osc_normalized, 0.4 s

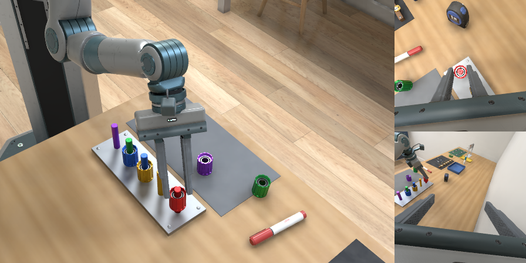R 587 66 341, 34 81 -47, 94 -33 12, 128. L 494 543 78, 41 18 -90, 40 -92 0, 34. Camera 1091 670 839, -71 -11 -70, -17 98 2

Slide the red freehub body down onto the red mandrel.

[-0.003, -0.006, 0.002, 0.000, 0.000, 0.000, -1.00, -0.001, -0.003, -0.103, 0.008, -0.002, -0.004, 0.24]
